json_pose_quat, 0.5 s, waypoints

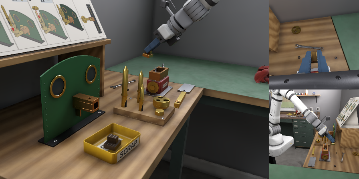R 678 -78 975, 71 4 -70, 8 -100 2, 13. Camera 205 720 1132, 52 -79 -33, -82 -57 6
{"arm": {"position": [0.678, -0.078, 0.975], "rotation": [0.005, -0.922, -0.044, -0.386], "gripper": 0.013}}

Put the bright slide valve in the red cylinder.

{"arm": {"position": [0.624, -0.075, 0.951], "rotation": [0.022, -0.941, -0.075, -0.328], "gripper": 0.000}}
